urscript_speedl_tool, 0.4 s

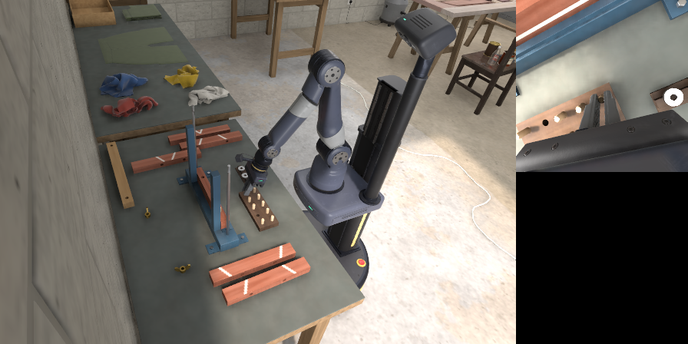R 21 989 991, -33 94 -10, -29 0 96, 11. Base. Camera 1789, 5 67 75, 100 -7 0

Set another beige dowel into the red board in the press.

speedl(in_tool([0.019, 0.000, -0.052, 0.00, 0.00, 0.00]), a=5)
rq_move(255)
set_base([0.000, 0.000, 0.000])
